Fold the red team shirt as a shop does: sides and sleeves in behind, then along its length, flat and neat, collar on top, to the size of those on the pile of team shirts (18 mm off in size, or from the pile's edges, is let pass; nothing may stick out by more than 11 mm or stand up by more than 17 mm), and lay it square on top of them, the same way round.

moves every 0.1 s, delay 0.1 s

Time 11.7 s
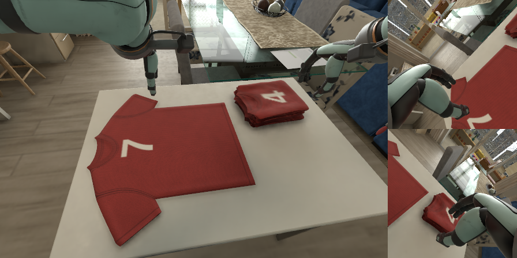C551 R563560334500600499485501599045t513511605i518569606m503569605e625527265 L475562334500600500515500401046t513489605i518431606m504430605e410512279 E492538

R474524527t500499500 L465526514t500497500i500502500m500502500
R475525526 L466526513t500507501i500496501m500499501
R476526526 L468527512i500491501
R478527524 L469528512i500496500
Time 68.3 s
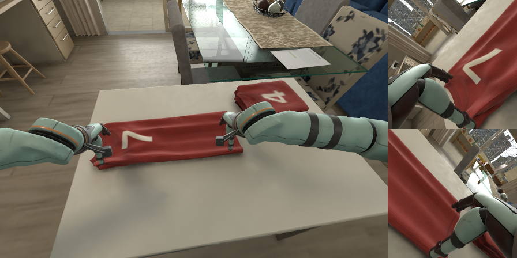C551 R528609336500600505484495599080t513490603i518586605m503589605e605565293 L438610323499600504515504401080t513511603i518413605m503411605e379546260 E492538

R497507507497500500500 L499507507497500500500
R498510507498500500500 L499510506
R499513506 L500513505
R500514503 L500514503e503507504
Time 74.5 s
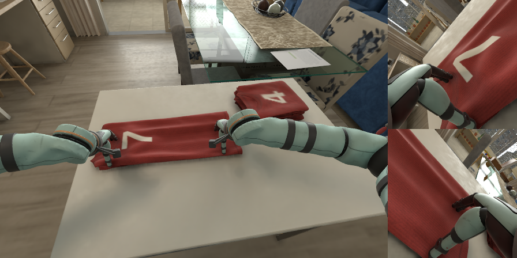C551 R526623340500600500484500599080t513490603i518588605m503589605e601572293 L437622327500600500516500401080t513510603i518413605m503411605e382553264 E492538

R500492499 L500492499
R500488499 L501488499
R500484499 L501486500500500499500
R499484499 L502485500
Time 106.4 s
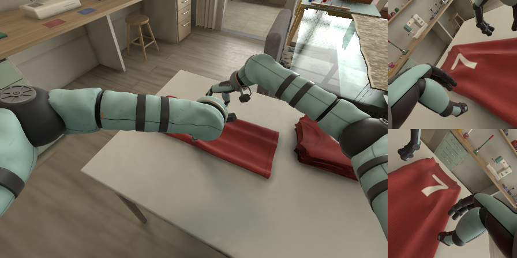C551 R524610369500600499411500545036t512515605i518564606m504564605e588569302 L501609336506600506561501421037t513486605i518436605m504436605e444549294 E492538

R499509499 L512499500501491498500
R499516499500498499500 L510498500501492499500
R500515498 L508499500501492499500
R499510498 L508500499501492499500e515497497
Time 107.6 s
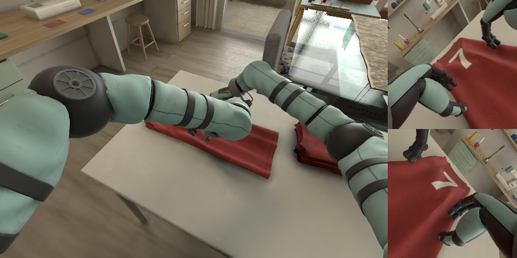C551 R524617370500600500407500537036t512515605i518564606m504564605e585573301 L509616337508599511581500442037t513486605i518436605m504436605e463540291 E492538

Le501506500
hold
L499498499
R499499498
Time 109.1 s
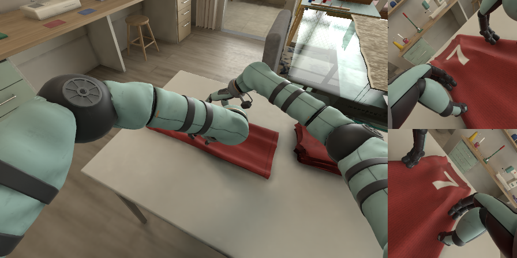C551 R524619370500600500407500537036t512515605i518564606m504564605e585573301 L509619337508599512581500442037t513486605i518436605m504436605e463542292 E492538

R499506498 L499507498
R499505498 L500506498
R500504499501500500500 L500504499
R500502499 L499503499499500499500
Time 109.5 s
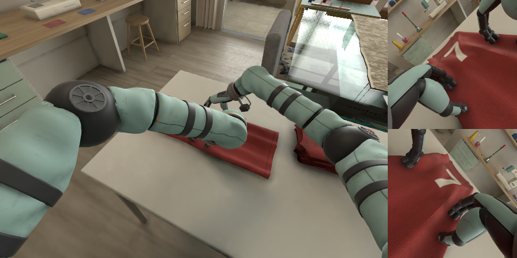C551 R524622369500600500407500537036t512515605i518564606m504564605e584575301 L509622337508599512581500442037t513486605i518436605m504436605e464545291 E492538

hold
R499499498 L499499498500500500500
hold
Lm500499501
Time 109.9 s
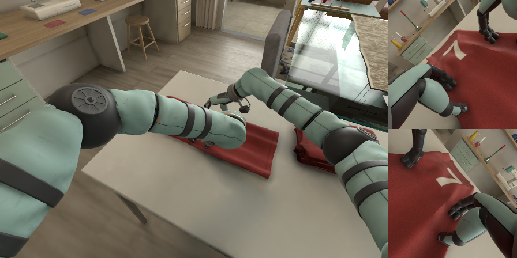C551 R524623369500600500407500537036t512515605i518564605m504564605e584575301 L509623337508599511581500442037t513486605i518436605m504436605e464545292 E492538

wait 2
R499499499 L499500499
R499500499
R499500499t501500500 L499501499
R500500499 Lt499500499
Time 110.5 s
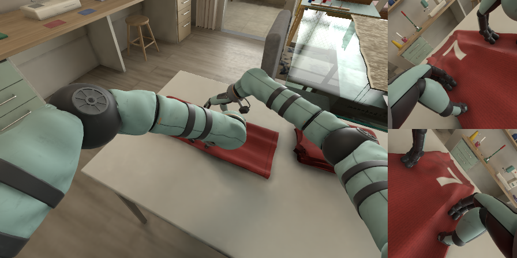C551 R524623370500600500407500537036t512515605i518564605m504564605e584576301 L509623337508599511581500442037t513486605i518436605m504436605e464545292 E492538

R500501499
Lm499499501
R499501499t501499500m500500501
hold
R500502499 Lm500498501
Rm500501500 Lt500499501
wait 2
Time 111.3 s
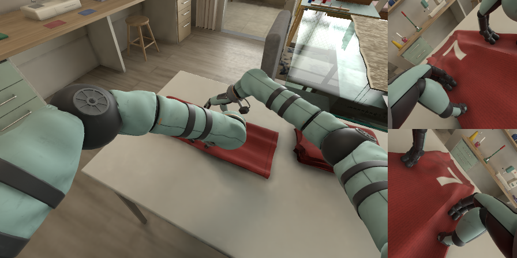C551 R524623370500600500407500537037t512514604i518564605m504564605e584576301 L509623338508599511581500442036t513485605i518436605m504436605e464545292 E492538

hold
hold
L499501499
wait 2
Rt501505500i500495500m500496500 Lt500494500i500505500m500504501
Rt500505500m500495500 Lm500505500
R499503499i500495500
Rt500504500i500494500m500495500 Lt500495500i500505500m500505500
R500502499t500504500m500496500 Lt500495499i500505500m500505500
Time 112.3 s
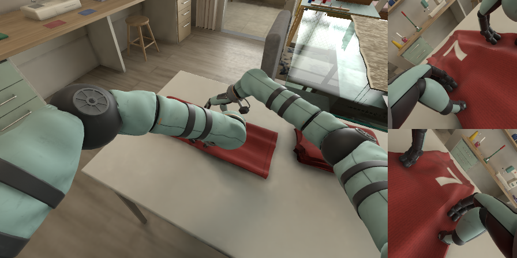C550 R524623370500600501407500537030t512517604i518560605m504560605e584576301 L509623338508599511581500442028t513481605i518440605m504440605e464545292 E492538

Rt500504500i500494500m500496500 Lt500494499i500505500
Rt500505500i500494500m500496500 Lt500495500i500505500m500504501
Rt500505500i500494500m500496500 Li500505500m500504501
Rt500505500i500494500m500496501 Lt500496500i500505500m500504501
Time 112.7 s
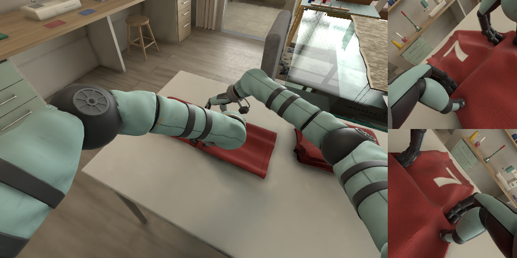C550 R524623370500600500407500537021t512521605i518554606m504555605e584576301 L509623338508599511581500442018t513476605i518446605m504445605e464545292 E492538

Rt500505500i500494500m500496501 Lt500494500i500506500m500505500
R500503499t500505500i500493500m500495500 Lt499494500i500506500m500505500
Rt501506500i500493500m500494500 Lt499494499i500506499m500505500
Rt501507500i500492499m500494500 Lt500492499i500507499m500505500
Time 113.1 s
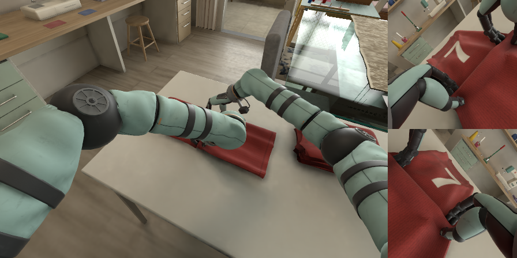C550 R524623370500600501407500537012t512524605i518549606m504550606e584576302 L509623338508599511581500442010t513474606i518452606m504450605e464545292 E492538

Rt500508500i500491498m500494500 L500502500t500496499i500507499m500505500
R500503498t500503499i500491497m500493499 Lm500505500
Rm500495499 Li500507499m499500500
R500503499t502523492i498488495m500492496 Li500506498m500499500
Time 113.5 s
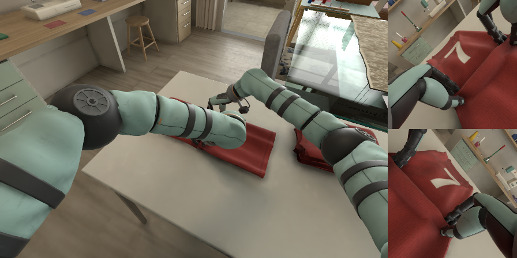C550 R524623370500600501407500537006t512524606i519542605m504545607e584576302 L509623338508599511581500442007t513474606i518456606m504454606e464546292 E492538

Rt505538483i496480489m501488493 L500501498t500486496i499507497m500503498
Rt508548472i495473483m501485490 Lt502470488i497516492m501509496
L499502499t505457476i496524485m501514493
R500502499 Lt506455472i496526483m501514493
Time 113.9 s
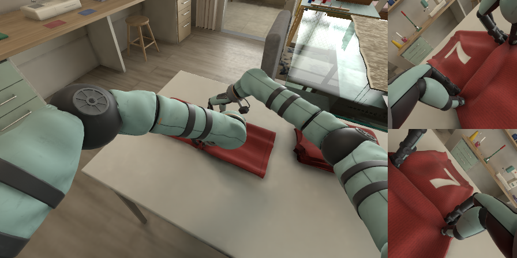C550 R524623370500600500407500537002t512527605i518541605m503543605e584576302 L509623338508599511581500442003t514473605i518458605m504456604e464545292 E492538

Ri496472482m501485492
hold
Lt506456472i496528482
R500503499t507546471i496472481m501485491 Lm503512493
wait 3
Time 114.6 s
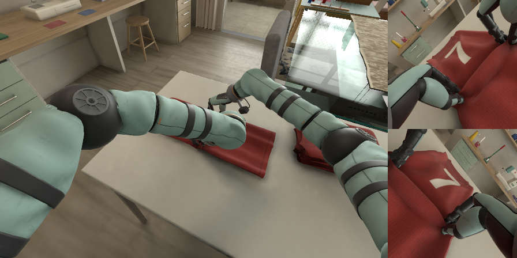C550 R524623370500600500407500537001t512527605i518540605m503543605e584576302 L509623338508599511581500442001t514472605i518458605m502458604e464545292 E492538

Rt508546471
L499501500
R500501500 L499500500
R499499500 L498498500
R498495500 L497494500
R497491501 L496490501
R496487501 L494487501m502513493
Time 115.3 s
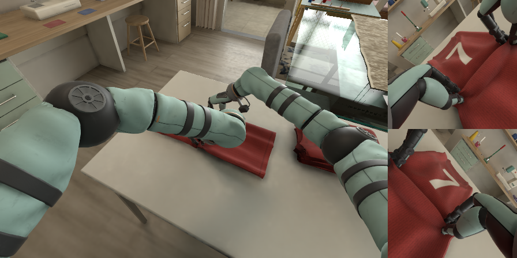C551 R523622370500600500407500537001t512527605i518540605m503542605e584575301 L508621338508599511581500442001t514471605i518458605m502458604e463544292 E492538

R494484501 L492485501
R492483502500500500500 L490484502
R489484503 L489484504
R488485504 L488486505
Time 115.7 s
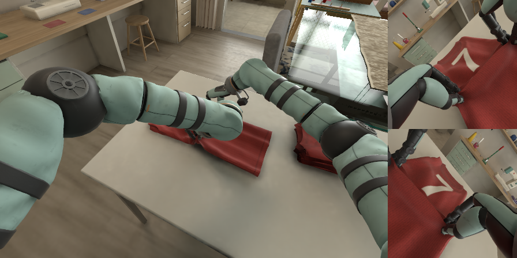C551 R521616371500600500407500537001t512527605i518540605m503542605e582572303 L505615339508599511581500442001t514471605i518458605m504457605e460540292 E492538

R487485505 L486486505
R486486505 L486486505
R485486504 L486486505
R486485505 L486486505
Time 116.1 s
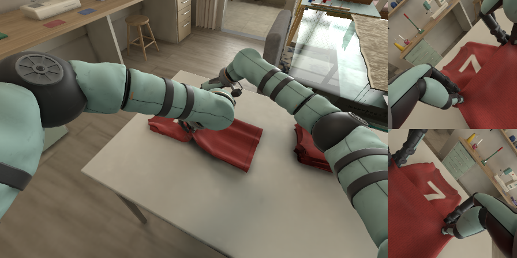C551 R515610374500600500407500537001t512527605i518540605m503542605e577569305 L499610342508599511581500442001t514471605i518458605m504457605e454535293 E492538

R486485505 L487485505
R487484504 L487485505
R488484504 L488484504
R489484504 L488484504
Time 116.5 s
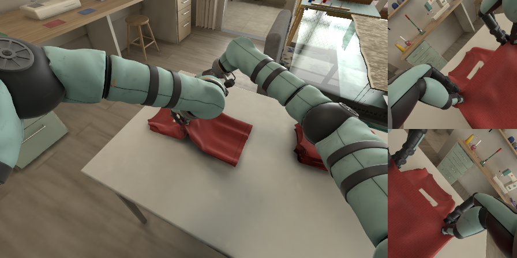C551 R509603377500600500407500537001t512527605i518540605m503542605e569564308 L493603345508599511581500442001t514471605i518458605m504457605e448530293 E492538

R489484503 L488484504
R489483503 L489484503
R489483503 L489484503
R489483503 L489484504
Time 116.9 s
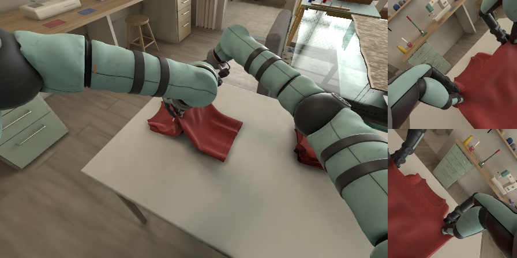C551 R505597379500600500407500537001t512527605i518540605m503542605e564560309 L489597346508599511581500442001t514471605i518458605m504457605e445528292 E492538

R490484502 L491484503
R492486501 L492486502
R494489501 L494489502
R496491500 L495492501
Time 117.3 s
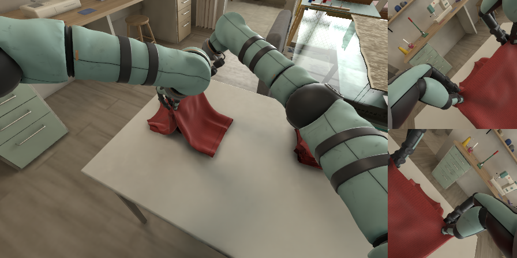C551 R501591381500600500407500537001t512527605i518540605m503542605e557555310 L485591349508599511581499442001t514471605i518458605m504457605e441524291 E492538

R498494499 L496494500
R498496498
hold
L500498499
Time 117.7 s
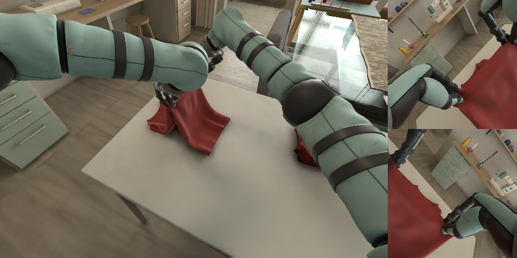C551 R500590381500600500407500537001t512527605i518540605m503542605e556554310 L484590349508599511581500442001t514471605i518458605m504457605e440523291 E492538

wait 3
R501498497
R501498496
hold
hold
